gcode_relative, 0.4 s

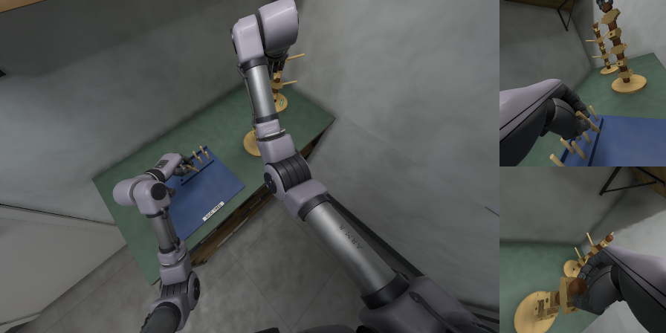R 705 -171 381, 0 0 -100, 95 -31 0, 26, tips 15 26 124, 22 68 125, 5 66 126, -11 40 65, -27 38 58. L 547 159 165, 19 -32 -93, -90 33 -29, 0, tips 15 -41 123, 21 -58 125, 5 -48 124, -12 -43 56, -28 -40 51. Base. Camera 221 -13 752, 43 -9 -90, -21 -98 0

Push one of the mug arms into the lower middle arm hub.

T1 G91 G1 X-1.9 Y1.0 Z-10.2 A0.0 B0.0 C0.0 S9.2
T1 M100 (thumb) 0.9 10.2 -3.8
T1 M100 (index) 0.0 -7.3 -2.5
T1 M100 (middle) 0.0 -5.9 -2.0
T1 M100 (ring) -0.1 0.0 -2.3
T1 M100 (little) 0.0 0.0 -1.4
T2 G91 G1 X46.5 Y-73.1 Z10.0 A-13.7 B-5.6 C-6.3 S0.0
T2 M100 (thumb) 0.8 -0.3 -0.1
T2 M100 (index) 0.0 0.4 -0.2
T2 M100 (middle) 0.0 -1.0 1.5
